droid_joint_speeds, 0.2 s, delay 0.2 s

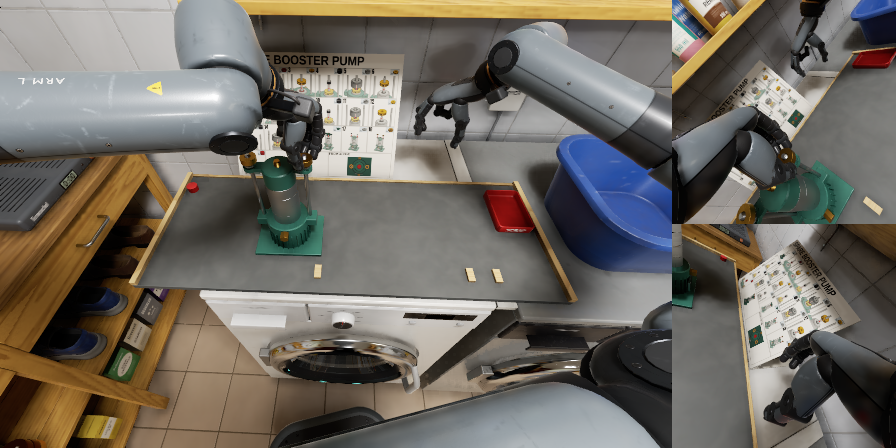R joints 42 79 -33 97 94 -61 -12, 624 -355 165, 0 -1 -100, 81 58 -1, 67, tips 16 5 124, 27 88 125, 6 89 125, -13 41 67. L joints 96 58 -80 123 73 -59 58, 515 -44 238, -1 0 -100, -80 60 1, 19, tips 17 -29 123, 25 -65 125, 6 -63 124, -13 -41 58. Torso joints 648. Base. Head -12 52. Camera 125 -15 546, 61 -13 -78, -21 -98 0

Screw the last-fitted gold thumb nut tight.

[0.01, -0.01, 0.00, 0.00, 0.00, -0.01, 0.01, 0.29, 0.000, 0.000, 0.000, 0.000, 0.000, 0.000, 0.000, 0.000, 0.000, 0.000, 0.000, 0.000, -0.39, -0.33, 0.64, -0.77, 1.45, -0.52, -2.74, 0.96, 0.000, 0.000, 0.000, 0.000, 0.000, 0.000, 0.000, 0.000, 0.000, 0.000, 0.000, 0.000, -0.003, 0.000, 0.000, 0.00, 0.00, 0.00]
